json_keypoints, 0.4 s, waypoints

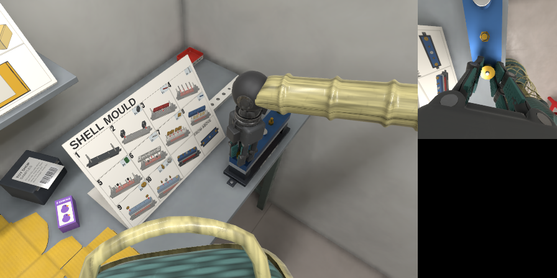R 582 5 109, 0 0 -100, -72 -69 0, 25. Camera 83 -4 778, 62 13 -78, 20 -98 0
{"arm": {"points": [582.1, 4.3, 228.7, 598.1, 20.3, 108.7, 565.8, -10.4, 108.6]}}

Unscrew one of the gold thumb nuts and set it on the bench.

{"arm": {"points": [581.9, 4.0, 229.5, 580.7, 22.9, 109.6, 581.7, -14.0, 109.4]}}
